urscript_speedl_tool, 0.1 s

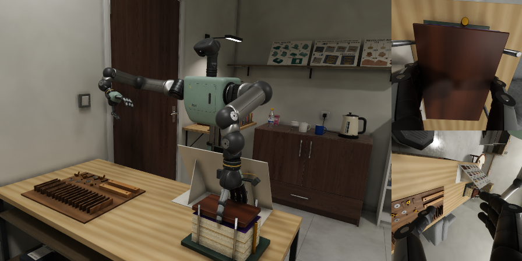R -406 236 1570, 61 60 -53, 64 -76 -13, 87, tips 0 -51 145, 23 51 147, 0 53 147, -23 50 147. L 132 451 861, 2 100 -3, -56 -2 -83, 126, tips 0 73 145, 23 -70 147, 0 -70 147, -23 -71 147. Base. Camera 592, 1 21 98, 100 -4 0

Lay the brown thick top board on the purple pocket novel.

speedl(in_tool([-0.005, -0.002, 0.002, 0.00, 0.00, 0.00]), a=5) # right
rq_move(35) # right
set_thumb([0.000, -0.045, 0.001]) # right
set_index([0.000, 0.037, 0.001]) # right
set_middle([0.000, 0.037, 0.001]) # right
set_ring([0.000, 0.037, 0.001]) # right
speedl(in_tool([0.000, 0.000, 0.000, 0.00, 0.00, 0.00]), a=5) # left
rq_move(30) # left
set_thumb([0.000, 0.000, 0.000]) # left
set_index([0.000, 0.000, 0.000]) # left
set_middle([0.000, 0.000, 0.000]) # left
set_ring([0.000, 0.000, 0.000]) # left
set_base([0.000, 0.000, 0.00])
